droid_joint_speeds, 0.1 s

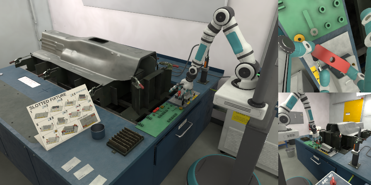R joints 1 29 137 -3 -5 77, 480 -4 130, 32 0 -95, 25 -96 9, 53, tips 0 -38 146, 89 -29 145, 26 39 147, -11 15 139, -89 -29 145. Torso joints 744. Base. Camera -166 1357 996, 54 -68 -50, -78 -62 0

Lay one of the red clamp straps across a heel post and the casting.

[0.07, -0.02, 0.19, 0.82, -0.43, -0.17, 0.76, 0.000, 0.000, 0.000, 0.000, 0.000, 0.000, 0.000, 0.000, 0.000, 0.000, 0.000, 0.000, 0.000, 0.000, 0.000, 0.000, 0.000, 0.000, 0.00]
